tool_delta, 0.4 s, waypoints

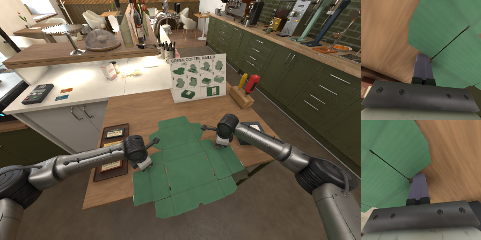R 211 585 340, 0 100 0, 25 0 97, 0. L -173 585 225, 0 100 0, 69 0 -73, 0. Base. Head -4 49. Camera 1497, 0 75 66, 100 0 0

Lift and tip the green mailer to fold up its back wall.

R491480502500500504501 L499502502500500500501 B500500500
